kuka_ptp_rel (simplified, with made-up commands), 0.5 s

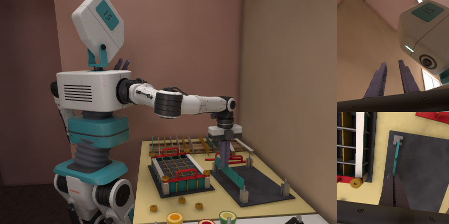R joints 90 130 -99 114 -94 82 -58, 143 -594 900, 0 0 -100, 67 -74 0, 2. L joints 14 11 -31 139 -49 32 -52, 233 -26 1330, -14 -65 74, -92 36 14, 30. Torso joints 381. Base. Camera -838 -883 1347, 85 48 -21, 48 -87 -3

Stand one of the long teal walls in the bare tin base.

R: PTP_REL {A1 -0.14, A2 -0.38, A3 -2.22, A4 -0.35, A5 -0.82, A6 -2.18, A7 0.18}
R: GRIP(0.1)
